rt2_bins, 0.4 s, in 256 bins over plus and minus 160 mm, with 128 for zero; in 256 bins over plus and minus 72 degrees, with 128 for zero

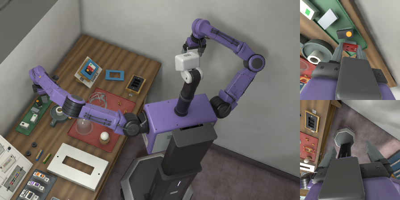R 383 -182 326, 0 0 -100, 0 -100 0, 94. L 462 641 48, 0 0 -100, 100 7 0, 43. Base. Camera -673 545 1632, 51 -26 -82, -29 -95 12

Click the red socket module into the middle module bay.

0 128 128 128 128 128 128 0 128 116 199 128 128 109 166 128 128 128
